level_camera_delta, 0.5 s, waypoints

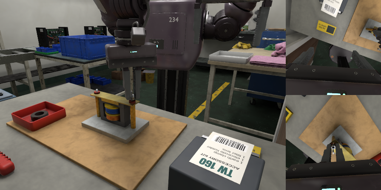R -27 169 441, 0 100 0, -95 0 -31, 12. L 180 38 430, 0 100 0, -94 0 34, 110. Base. Camera 288, 0 36 93, 100 1 0

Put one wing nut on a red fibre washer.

R499501499500500500522 L500500500500500500500 B500500500
